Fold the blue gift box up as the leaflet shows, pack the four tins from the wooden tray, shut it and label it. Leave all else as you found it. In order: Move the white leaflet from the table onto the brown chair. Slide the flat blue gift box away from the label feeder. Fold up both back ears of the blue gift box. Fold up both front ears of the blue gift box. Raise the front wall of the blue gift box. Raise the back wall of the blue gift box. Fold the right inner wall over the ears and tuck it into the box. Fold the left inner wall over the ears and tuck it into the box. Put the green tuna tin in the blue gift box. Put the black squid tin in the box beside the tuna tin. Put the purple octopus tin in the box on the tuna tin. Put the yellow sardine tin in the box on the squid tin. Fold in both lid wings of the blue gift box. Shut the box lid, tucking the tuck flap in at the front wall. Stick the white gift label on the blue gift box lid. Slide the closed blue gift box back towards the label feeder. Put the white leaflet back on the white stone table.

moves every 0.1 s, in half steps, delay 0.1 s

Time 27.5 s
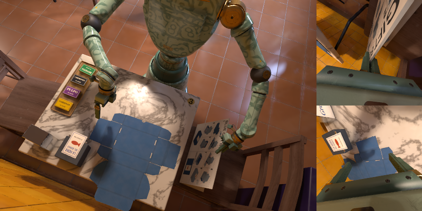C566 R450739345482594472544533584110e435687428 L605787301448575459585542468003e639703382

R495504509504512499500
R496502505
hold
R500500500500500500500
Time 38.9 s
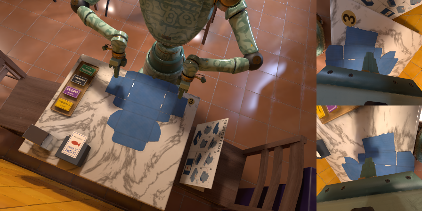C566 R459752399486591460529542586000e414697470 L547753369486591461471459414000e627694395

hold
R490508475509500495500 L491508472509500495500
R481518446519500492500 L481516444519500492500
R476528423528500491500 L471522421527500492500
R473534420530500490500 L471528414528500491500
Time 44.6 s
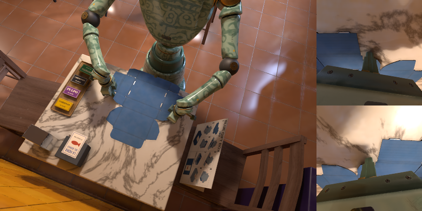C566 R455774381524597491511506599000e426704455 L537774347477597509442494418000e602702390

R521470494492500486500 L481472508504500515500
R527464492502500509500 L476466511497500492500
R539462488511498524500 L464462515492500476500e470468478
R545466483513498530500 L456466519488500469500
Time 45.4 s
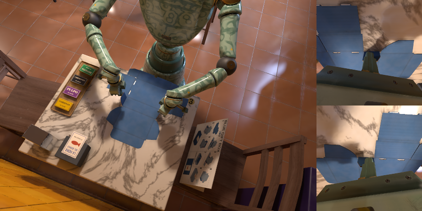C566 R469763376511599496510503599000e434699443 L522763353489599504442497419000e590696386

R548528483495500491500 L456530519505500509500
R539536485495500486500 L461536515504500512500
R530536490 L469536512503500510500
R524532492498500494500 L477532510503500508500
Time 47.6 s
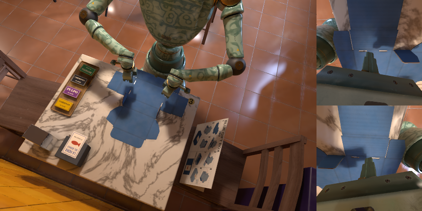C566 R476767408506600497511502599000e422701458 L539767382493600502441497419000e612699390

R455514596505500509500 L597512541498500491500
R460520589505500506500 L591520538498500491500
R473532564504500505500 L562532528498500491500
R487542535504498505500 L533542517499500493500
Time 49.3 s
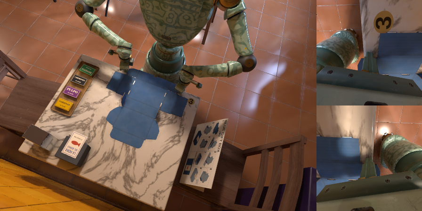C566 R470775424498600501510499599000e418703469 L554775390502600499442501419000e623701396

R515478496 L488478507
R516474495 L485474509
R518474494 L485474509
R516482495 L485482509
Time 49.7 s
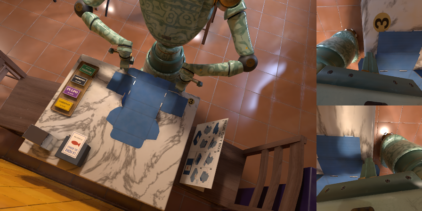C566 R471770424498600501510499599000e417701468 L553770390502600499442500419000e623699395

R512494496 L489494506
R495508504 L506508501
R481518508 L521520494
R482528506 L518530494
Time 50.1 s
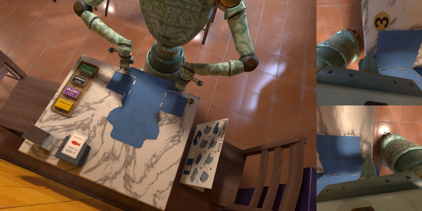C566 R469772424500600500510500599000e416701470 L555772390501600500441500419000e625699396

R498532501 L502532499
R512522496 L488522504
R519506492499500498500 L481506508500500503500
R521502494495500486500 L485496507505500514500
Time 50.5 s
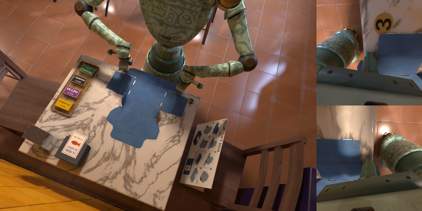C566 R470776424500600500510500600000e417703470 L553776390500600500441500419000e623701397

R516496495489500473500 L492492503510500525500
R516492495485500464500 L492488503513500533500
R515488496485500461500 L491484505514500537500
R515482496485500461500 L488480507514500537500
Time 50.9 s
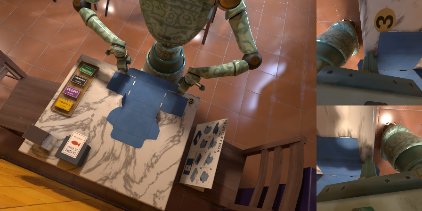C566 R471775424521598492511505599000e413701479 L553774390479598508442494418000e632699401

R516478495487500467500 L486478508513500533500
R519470492495500486500 L482472509505500514500
R525464490503500508500 L477466510497500492500
R536462487508500524500 L465464514492502476500
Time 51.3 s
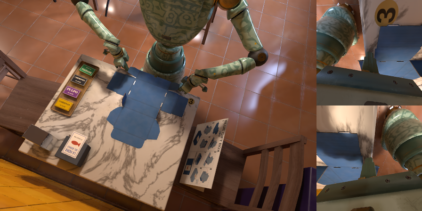C566 R475768422528595490512507599000e411699481 L549768392472595511443492418000e635697401

R543464484512500531500 L459466516488502469500
R551472481510500530500 L453472518488500471500
R554482478509500521500 L449484519491500479500
R554498481503500508500 L446500522497500492500
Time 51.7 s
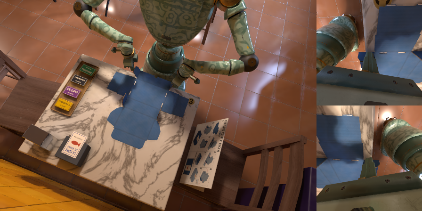C566 R484763419512599496511503599000e419701463 L540763395488599504442497419000e619698393

R551514481498500497500 L449514522501500504500
R546530484495500491500 L456528519505500509500
R540536487496500488500 L461536515504500512500
R531536488497500490500 L469536512503500510500
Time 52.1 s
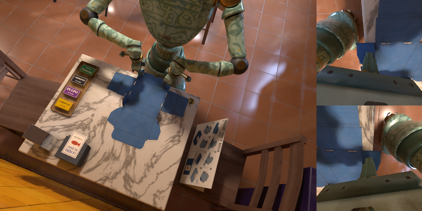C566 R494769415516598494511504599000e426707459 L530768399484598506442496419000e611704393

R524532492497500492500 L477530510503500508500
R512522496 L486522505
R504512499 L497514502
R500506500 L500506500
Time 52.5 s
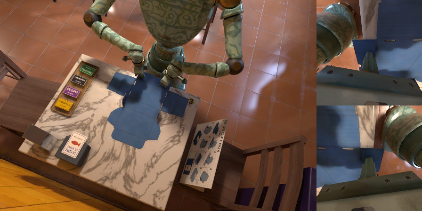C566 R497774414520598493511505599000e428710460 L527773400481598508442495419000e610707395

hold
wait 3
R500500500 L501498502
R498476501501500504500 L503474500498500497500
R503450500501500507500 L502450493498498494500
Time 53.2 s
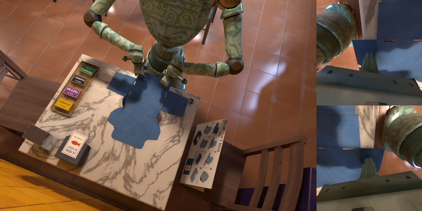C566 R497773414519598493511505599000e428709459 L527773400481598508442495419000e610706395

R532454495490508500500 L489456463502492499500
R564474491478516494523 L477480432508486507523
R579486487471520492500 L481494411511482511500
R580488486469520493540 L499498407511480514540
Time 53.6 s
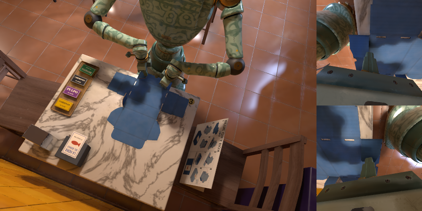C566 R507765412519596478521518596023e432712457 L524766387478597510450497414023e608702392

R582490485468520492528 L529506420511480514540
R579494484470520491518 L549518439510480513540
R565510490471518492500 L542532462507484512527
R548526493474516492500 L524538482505488509500
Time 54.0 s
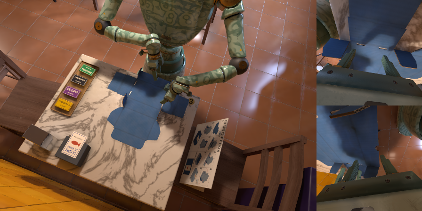C566 R522764409520589458534534588064e445721458 L531768374468594513461499408090e616703394

R524522499484510495500 L508536494
L500528500
L498516501500500500500
hold
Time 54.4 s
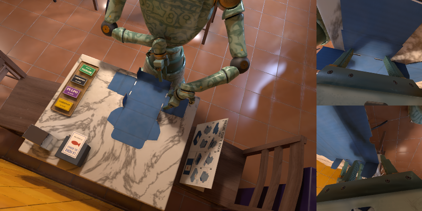C566 R527767409519583448540541582064e448724460 L533774373465593513464499407090e616705396

hold
hold
L501510502
R499500498
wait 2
R499500498
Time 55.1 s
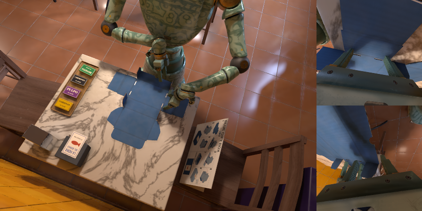C566 R526768409519584449540541582064e448724460 L533774373465593513464499407090e616705396

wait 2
R499528493
R497552487500502500500
R494538482
R490506477
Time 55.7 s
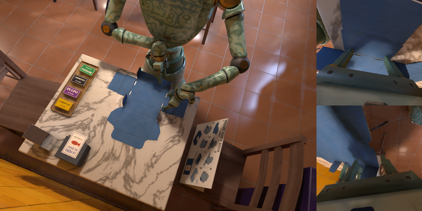C566 R526775407519584448541541582064e448725461 L533774373465593513464499407090e616705396

R492482481
R496470488
R496462488
R495460484
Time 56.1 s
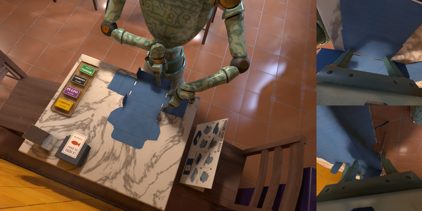C566 R525770404519584449540541582065e447723459 L533774373464593513465499406090e616705396

R490460475503500498500
R487464467509500495500
R484472459516498495500
R486482455522496493500
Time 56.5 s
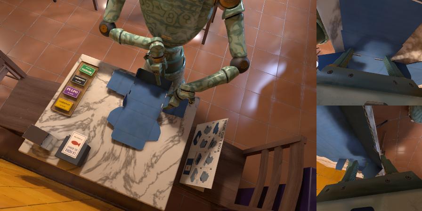C566 R523763400522586454540535585065e445719454 L533774373464593513465499406090e616705396

R486494455527496489500
R487508460530494487500
R490528470531494488500
R494544479527496489500
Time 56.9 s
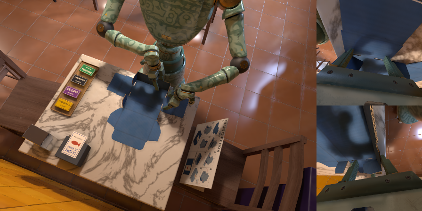C566 R521764392530592474538513592065e445713447 L533774373464593513465499406090e616705396

R497550490519498492500
R498546494
R498536497502500499500
R499528498500500500500 L503506500502502496500
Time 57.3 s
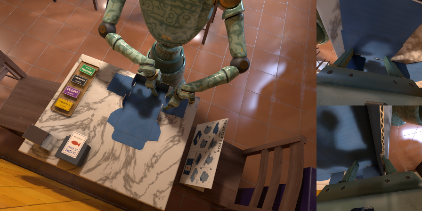C566 R520773390535593486537500593064e448715447 L533774373464593513465499406090e616705396

L505486481502504486500
L504464454502504473503
L486460430503504468500
L467472419501504466500
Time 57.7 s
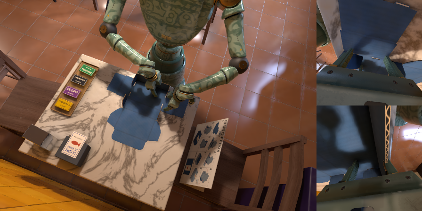C566 R520774390535593485537501593064e448715447 L533770366476596514464505407093e606700390

L454482424501504466500
L449486438501504469500
L451490470500504474500
L458494498500502480503
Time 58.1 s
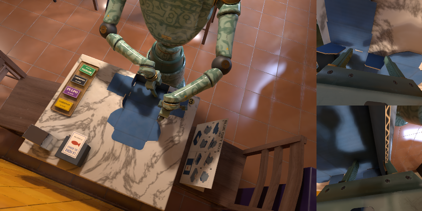C566 R520774390535593485537502593064e449715447 L524766352499599517464515408093e578693386

L474500505499502488500
hold
L499500498499500498500
L502500499
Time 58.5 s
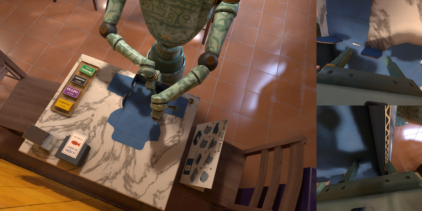C566 R520774390534593484537502593064e448715447 L520766353506598516464518408096e571692388

hold
hold
hold
L506500498
L514500499
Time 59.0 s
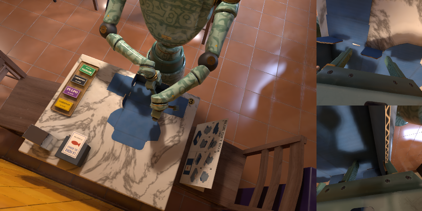C566 R520774390535593484537502593064e449715447 L520765353507598516464517408096e571692388

L515500506
L509498515
L506492518
L508484517
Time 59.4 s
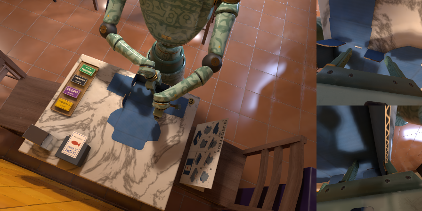C566 R520774390535593484537502593064e449715447 L522765355507599516464517408097e577693386

L509476518
L511476524
L513478530
L514480535503500500497
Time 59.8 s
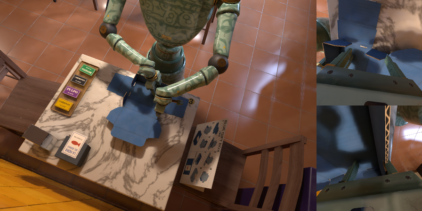C566 R520774390535593484537502593064e448715447 L524759360506599514464515408097e584691384

L515486539
L516490541
L518496542
L516502541e523494497
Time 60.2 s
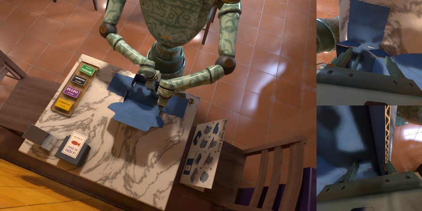C566 R520774390535593484537502593064e448715447 L527756368505599514464515408095e592691384

L515510539499500498500e526500500
L514516535494500502494e528508504
L512522529490500503500
L508524517488500504480
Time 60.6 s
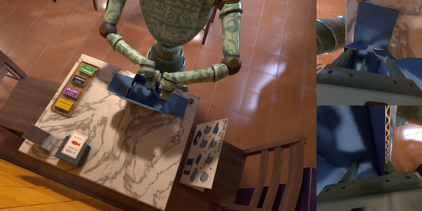C566 R520774390535593484537502593064e449715447 L530757373503600507464508407089e598691384

L504522505488500504500
L499516498491500505492
L499516496
L499516496500500500492
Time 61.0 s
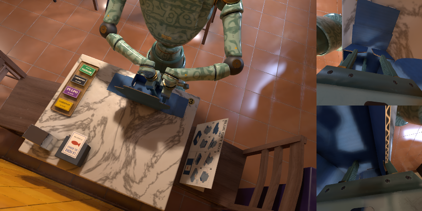C566 R520774390535593484537502593064e449715447 L530760374500600499464499407066e601693385

L500518497
R501506502 L500516500502502499492
R507478499 L500518500
R513444497
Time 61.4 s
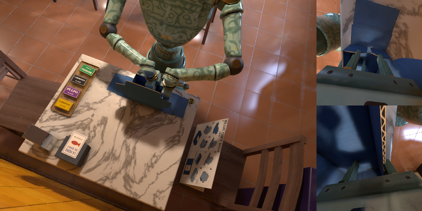C566 R521773390534593485537501593064e448715446 L530760373500600499464499407050e601693385

R513412500
R501406504503500500493
R467436510504510502500
R437472516507522502481
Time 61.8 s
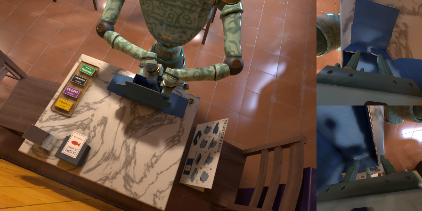C566 R518756392533593485542500591044e444708443 L530760373500600499464499407050e601693385

R421492519510530503500
R419496517511532504487
R421498516511534507500
R424498516511534507487
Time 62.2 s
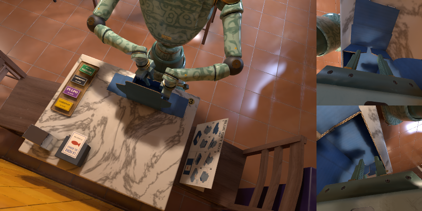C566 R503755395527595484560496580030e432704449 L530760373500600499464499407050e601693385

R422496517512536506500
R422496517511536504490
R422498517509534505500
R424500516511534507495
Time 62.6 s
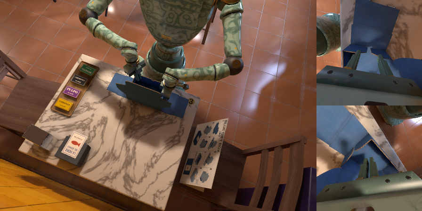C566 R486754399519597485579494561005e423700456 L530760373500600499464499407050e601693385

R424504516511534507500
R424508516511534507500
R424512516511536504500
R424514516511536504500
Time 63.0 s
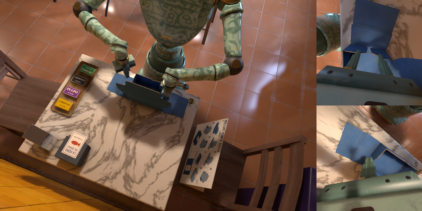C566 R470755402511599489592494539000e416696462 L530760373500600499464499407050e601693385

R425516518509534505500
R425518518511534507500
R428524518511536507500
R431530516509536505500
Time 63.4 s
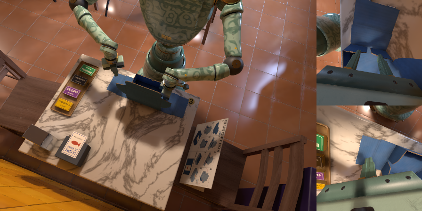C566 R453760407504600494599497509000e412694469 L530760373500600499464499407050e601693385

R443544514509534505500
R457558510509532505500
R476560506508522504500
R490552503504512502500
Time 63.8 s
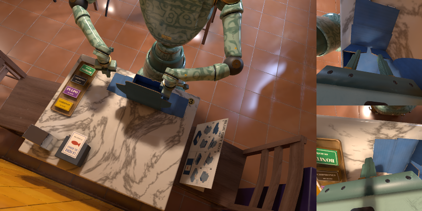C566 R445770409501600500600499491000e413696471 L530760373500600499464499407050e601693385

R500538500
R503526498
hold
R502504499
